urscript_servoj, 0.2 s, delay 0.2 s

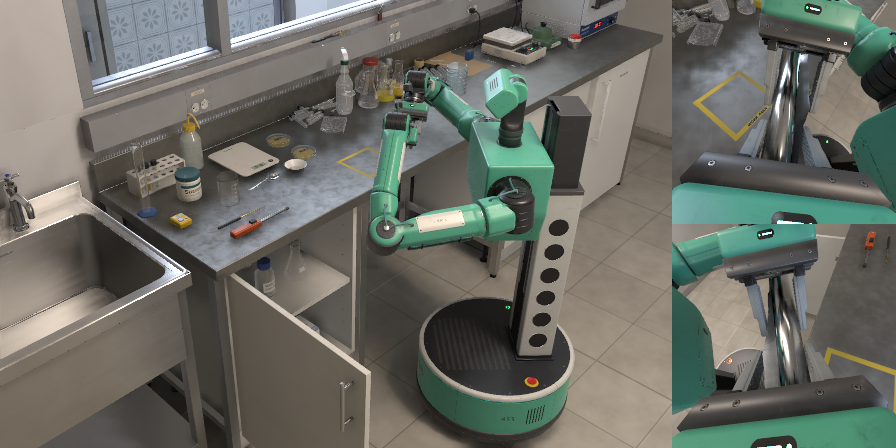R joints 90 72 -50 139 -58 69 -2, 361 -171 1046, 21 70 -68, 97 -25 3, 58. L joints 84 14 -53 116 -80 77 -2, 379 -122 1045, -17 -71 -68, -97 25 -3, 49. Torso joints 448. Camera 611 2112 2155, 0 -84 -54, -100 1 0
servoj([1.5752, 1.2626, -0.8693, 2.4174, -1.0073, 1.1958, -0.0420]) # right
rq_move(120) # right
servoj([1.4598, 0.2362, -0.9299, 2.0192, -1.3900, 1.3476, -0.0362]) # left
rq_move(142) # left
set_torso([0.448])

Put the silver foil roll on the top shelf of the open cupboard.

servoj([1.5743, 1.2633, -0.8691, 2.4169, -1.0061, 1.1953, -0.0429]) # right
rq_move(70) # right
servoj([1.4620, 0.2352, -0.9324, 2.0212, -1.3944, 1.3455, -0.0248]) # left
rq_move(153) # left
